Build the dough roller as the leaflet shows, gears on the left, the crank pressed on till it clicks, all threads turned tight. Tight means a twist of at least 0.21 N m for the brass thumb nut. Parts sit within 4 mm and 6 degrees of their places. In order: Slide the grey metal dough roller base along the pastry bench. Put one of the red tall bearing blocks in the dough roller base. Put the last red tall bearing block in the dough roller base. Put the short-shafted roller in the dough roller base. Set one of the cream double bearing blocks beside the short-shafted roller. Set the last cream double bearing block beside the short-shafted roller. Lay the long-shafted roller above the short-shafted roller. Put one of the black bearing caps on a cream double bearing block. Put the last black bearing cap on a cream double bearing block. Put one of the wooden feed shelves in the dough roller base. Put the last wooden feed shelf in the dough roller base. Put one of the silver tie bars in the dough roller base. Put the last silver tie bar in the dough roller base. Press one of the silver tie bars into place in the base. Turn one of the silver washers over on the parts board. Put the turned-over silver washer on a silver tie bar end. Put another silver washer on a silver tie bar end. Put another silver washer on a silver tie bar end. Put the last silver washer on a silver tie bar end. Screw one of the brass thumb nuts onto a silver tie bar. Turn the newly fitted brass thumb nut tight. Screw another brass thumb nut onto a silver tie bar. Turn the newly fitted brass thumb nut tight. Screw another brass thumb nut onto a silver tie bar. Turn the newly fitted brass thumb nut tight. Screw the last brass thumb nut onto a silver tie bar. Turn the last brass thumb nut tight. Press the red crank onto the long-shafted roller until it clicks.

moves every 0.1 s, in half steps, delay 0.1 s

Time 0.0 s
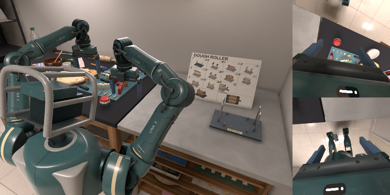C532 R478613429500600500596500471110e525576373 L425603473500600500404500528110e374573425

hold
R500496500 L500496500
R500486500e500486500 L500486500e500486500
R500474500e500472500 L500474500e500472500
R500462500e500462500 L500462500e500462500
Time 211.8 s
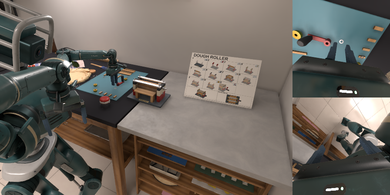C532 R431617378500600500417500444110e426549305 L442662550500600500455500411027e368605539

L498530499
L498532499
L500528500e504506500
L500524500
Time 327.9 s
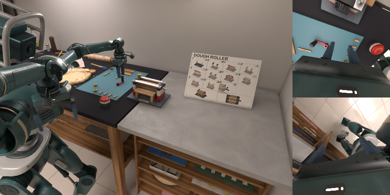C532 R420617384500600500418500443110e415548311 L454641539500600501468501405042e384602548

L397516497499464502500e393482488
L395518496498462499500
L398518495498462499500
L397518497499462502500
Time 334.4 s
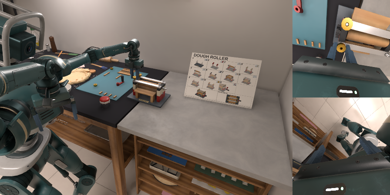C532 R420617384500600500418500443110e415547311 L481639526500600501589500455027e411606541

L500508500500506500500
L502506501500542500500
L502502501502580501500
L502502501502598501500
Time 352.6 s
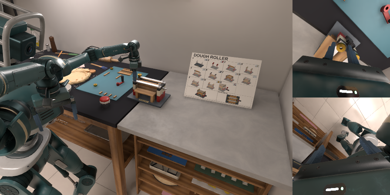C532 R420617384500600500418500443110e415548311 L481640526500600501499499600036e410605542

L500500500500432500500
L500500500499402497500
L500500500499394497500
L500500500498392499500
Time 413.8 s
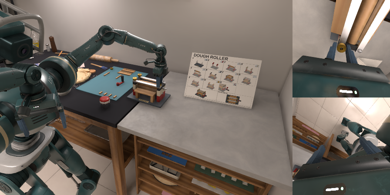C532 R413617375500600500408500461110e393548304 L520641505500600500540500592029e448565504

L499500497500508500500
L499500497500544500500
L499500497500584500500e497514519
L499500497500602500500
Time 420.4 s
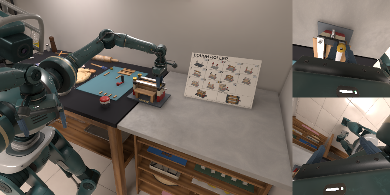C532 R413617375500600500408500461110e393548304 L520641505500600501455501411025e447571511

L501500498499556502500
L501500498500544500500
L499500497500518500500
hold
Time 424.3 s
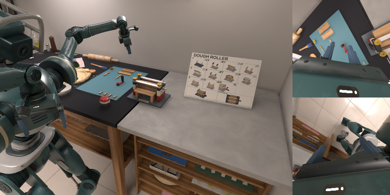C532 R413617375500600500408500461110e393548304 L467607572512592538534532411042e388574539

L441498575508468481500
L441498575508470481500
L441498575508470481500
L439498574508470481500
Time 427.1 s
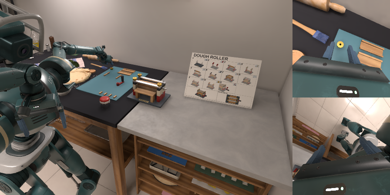C532 R413617375500600500408500461110e393548304 L420655632519572567596500472042e363595539

L510520535e535526515
L513534530500498500500
L505540516
L501534507
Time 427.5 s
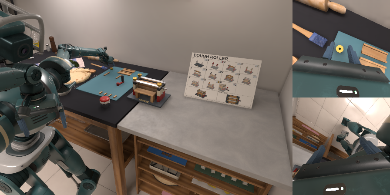C532 R413617375500600500408500461110e393548304 L422661637519572567596500473042e369599541

L499528502502500501500
L500524500
L501522498
hold
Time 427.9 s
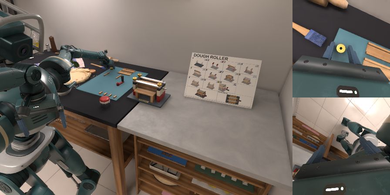C532 R413617375500600500408500461110e393548304 L422667638518571568596501473042e372601542

hold
L500500500
hold
L500500500500500500460
L500500500500500500460
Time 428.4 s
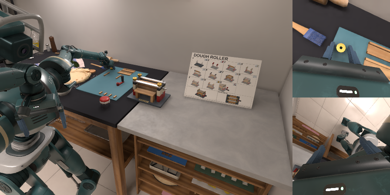C532 R413617375500600500408500461110e393548304 L422668638518571568596501473042e372602542

L500500500500500500461
hold
hold
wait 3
L500478500
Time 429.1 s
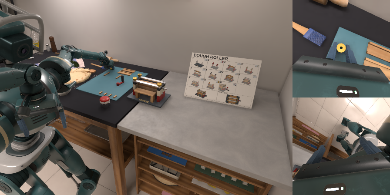C532 R413617375500600500408500461110e393548304 L422668638518571568596501473027e372602542

L500454500
L498436499
L501426498e482482495
L516420484500498500500e481476492
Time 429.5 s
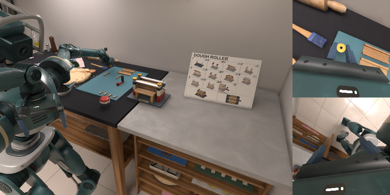C532 R413617375500600500408500461110e393548304 L422659638518571568596501473027e370599542

L532424465e484468491
L551446444500496500500e490470493
L563474430500494500500e501482498
L570490424500494500500
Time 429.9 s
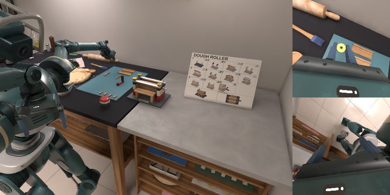C532 R413617375500600500408500461110e393548304 L428644630517572568597501475027e367593540

L574492422500494500500
L574492422500494500500
L571492423500494500500
L571492423498494499500
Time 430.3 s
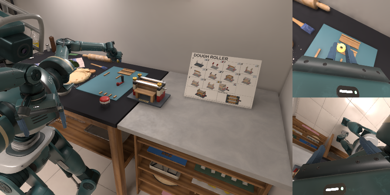C532 R413617375500600500408500461110e393548304 L444642613514571569598501480027e371591541

L572492421498494499500
L571492423500494500500e551518512
L571492423500494500500e558522511
L571490423500494500500e568526509
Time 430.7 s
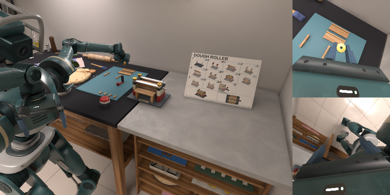C532 R413617375500600500408500461110e393548304 L459640596511572569599500484027e380592543

L571492423500494500500
L571490423500494500500
L569492424500494500500
L571492423500494500500
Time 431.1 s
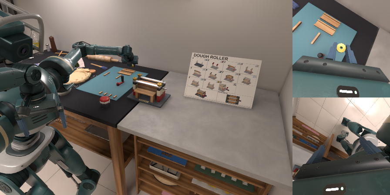C532 R413617375500600500408500461110e393547304 L475638579508572569599500489027e396598544

L572492421500494500500
L572490421500494500500
L571490423500494500500
L571492423500494500500
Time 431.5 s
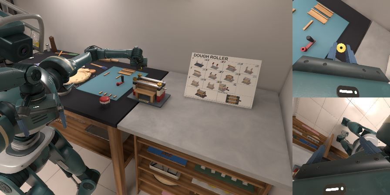C532 R413617375500600500408500461110e393547304 L490637562505572569600500493027e415604541

L571492423500494500500
L571490423500494500500e588506447
L572492421500494500500e587486440
L573490419500494500500e584472434
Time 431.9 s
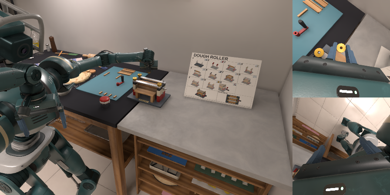C532 R413617375500600500408500461110e393548304 L504635547501572569600500498027e435608531

L569490424500494500500e576468432
Re498502499 L563492430501496498500e565466431
L556492439501496498500e553466431
L543492455
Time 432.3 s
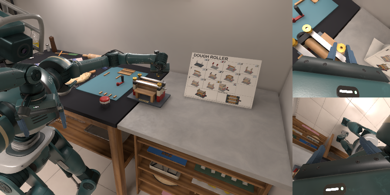C532 R413617375500600500408500461110e393547304 L521633528497572570600501503027e452601515

L528496470498498499500
L512500486
hold
L500500500
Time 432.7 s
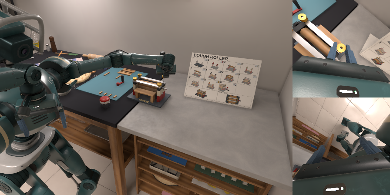C532 R413617375500600500408500461110e393548304 L527632521496572569600500505027e458598506

hold
L500502500
L500508500
L499516502502500501500
L499518502
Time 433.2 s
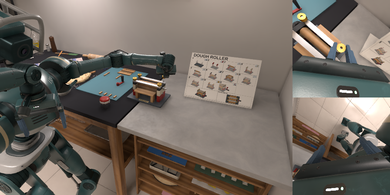C532 R413617375500600500408500461110e393548304 L527633521497572569600500505027e458599506

L499514502
L500510500
L500510500
hold
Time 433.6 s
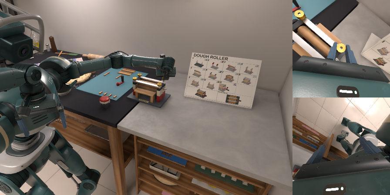C532 R413617375500600500408500461110e393548304 L527636521496572570600500505027e458600506

L500502500
hold
hold
L500504500
L500506500
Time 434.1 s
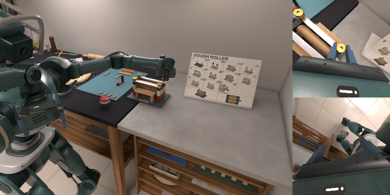C532 R413617375500600500408500461110e393548304 L527637521496572570600500505027e458600506

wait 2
L500500500
hold
L500500500500500500514
hold
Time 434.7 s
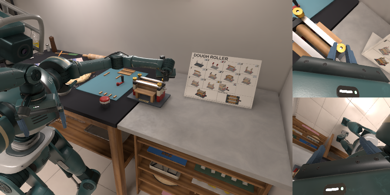C532 R413617375500600500408500461110e393548304 L527638521496572570600500505027e458601506

hold
hold
hold
hold
L500502500489500499500
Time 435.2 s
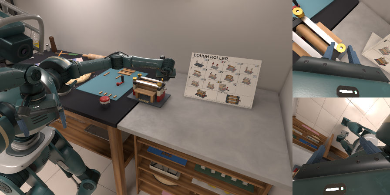C532 R413617375500600500408500461110e393548304 L527638521496572570600500505041e458601506

L501502498478500499500
L500504500471500498500
L501504498467500498500
L501504498464500499500
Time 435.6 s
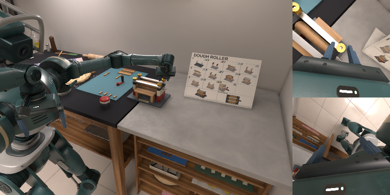C532 R413617375500600500408500461110e393548304 L527639521497582557600500505041e457600508

L499502497464500499500
L499502497465500497500
L499502497465500497500
L499502497464500499500
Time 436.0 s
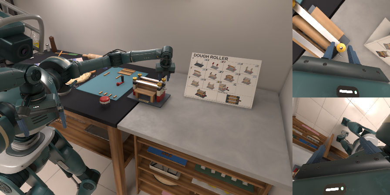C532 R413617375500600500408500461110e393548304 L527639520498594533600500505041e455600511

L501502498464500499500
L502502496470500497500
L500500496474500497500
L499498497480500498500
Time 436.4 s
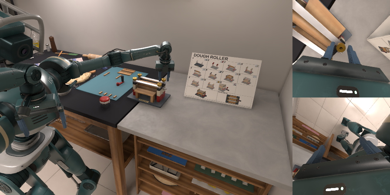C532 R413617375500600500408500461110e393548304 L527639520499599511600500505041e454600512

L500500500487500500500
hold
L501500498
hold
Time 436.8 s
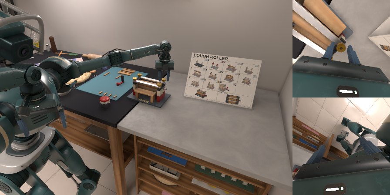C532 R413617375500600500408500461110e393548304 L527639520500600500600500505041e454600512

hold
L500500500500500500460
hold
hold
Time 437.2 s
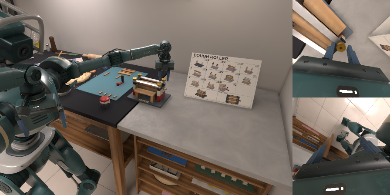C532 R413617375500600500408500461110e393548304 L527639519500600501600500505033e454600512

hold
hold
hold
L502500501500508500500
L502500501500546500500
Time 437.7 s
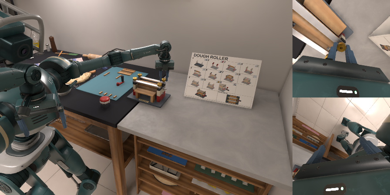C532 R413617375500600500408500461110e393548304 L527639519500600501600500504027e454600512

L502500501500584500500
L502500501500602500500
L502500501500606500500
L502500501500610500500
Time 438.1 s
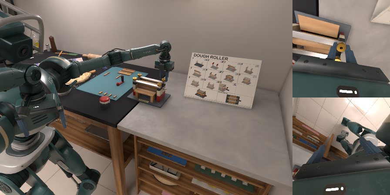C532 R413617375500600500408500461110e393548304 L527639519500600500585501447027e454599512

L502500501500610500500
L502500501500610500500
L502500501500610500500
L502500501500610500500
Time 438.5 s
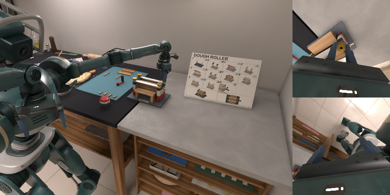C532 R413617375500600500408500461110e393548304 L527639520499600500520501402027e454599512

L503500499500608500500
L503500499500608500500
L503500499500610500500
L503500499500608500500
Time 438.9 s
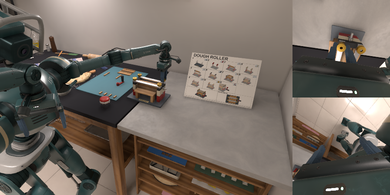C532 R413617375500600500408500461110e393548304 L527639520499600501451500413027e454599512

L503500499500610500500
L501500498500610500500
L501500498499608502500
L501500498499608502500
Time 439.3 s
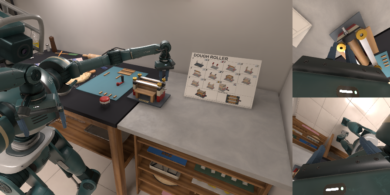C532 R413617375500600500408500461110e393548304 L527639520500600501401500485027e454598512

L501500498500608500500
L501500498500608500500
L501500498499608502500
L501500498499606502500
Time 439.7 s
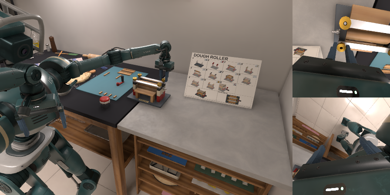C532 R413617375500600500408500461110e393548304 L527639520500600501421499561026e454598512

L501500498500600500500
L500500500500562500500
L500500500500522500500
hold
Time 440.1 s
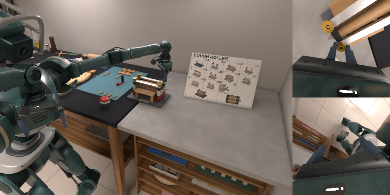C532 R413617375500600500408500461110e393548304 L527639520500600500467499594026e454598512

hold
L500500500500500500510
L500500500500500500509
hold
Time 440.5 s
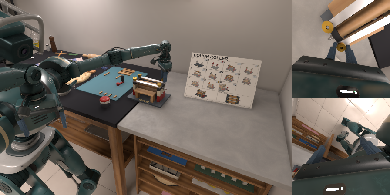C532 R413617375500600500408500461110e393548304 L527639520500600500468499595033e454598512

hold
L500500500500492500500
L500500500500454500500
L500500500500414500500
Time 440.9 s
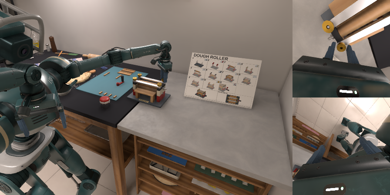C532 R413617375500600500408500461110e393548304 L527639520500600500461499592035e454598512

L500500500500396500500
L500500500500392500500
L500502500500392500500
L500502500500392500500
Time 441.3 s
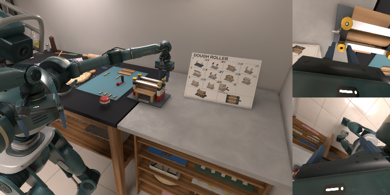C532 R413617375500600500408500461110e393548304 L527639520499600500408499539035e454598512

L500500500500392500500
L500500500500392500500
L500500500500392500500
L500500500500392500500
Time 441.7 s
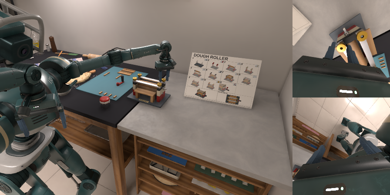C532 R413617375500600500408500461110e393548304 L527640519499600500408499460035e454598512

L500500500500392500500
L500500500500394500500
L500500500502392501500
L500500500502392501500
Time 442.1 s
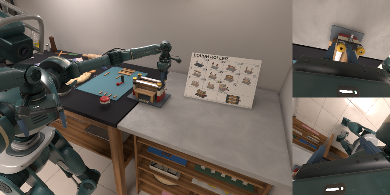C532 R413617375500600500408500461110e393548304 L527640520499600500466500406035e454599512

L500500500501392498500
L499500502501392498500
L499500502500392500500
L501500498500392500500
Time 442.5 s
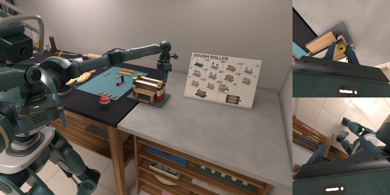C532 R413617375500600500408500461110e393548304 L527640520500600500545500411035e454599512

L501502498500394500500
L498502499500392500500
L500500500500392500500
L500498500500392500500
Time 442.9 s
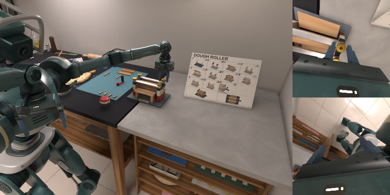C532 R413617375500600500408500461110e393548304 L527640519500600500596500471035e454600512

L500500500500392500500
L500500500500392500500
L500500500500392500500
L500500500500394500500
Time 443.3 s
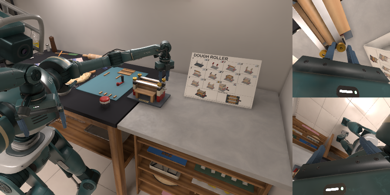C532 R413617375500600500408500461110e393548304 L527640519500600500587500549035e454600512

L500502500500392500500
L500502500500398500500
L500500500500436500500
L500500500500478500500
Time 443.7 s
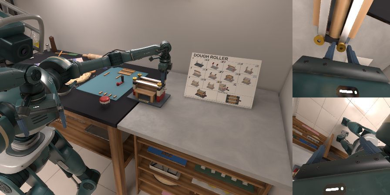C532 R413617375500600500408500461110e393548304 L527640520500600500530500595035e455601512

hold
L500500500
L500500500500500500464
hold
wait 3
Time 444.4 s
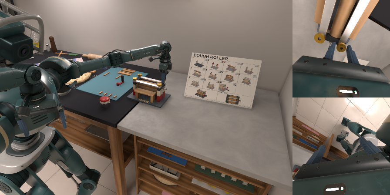C532 R413617375500600500408500461110e393548304 L527640519500600501526500597035e455601511

hold
hold
hold
L500500500500508500500
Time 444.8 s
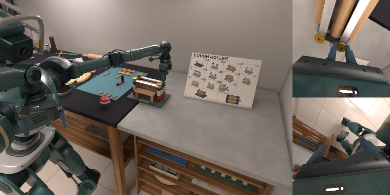C532 R413617375500600500408500461110e393548304 L527640519500600500526500597025e455601511

L500500500500546500500
L500500500500586500500
L500500500500604500500
L500500500500608500500
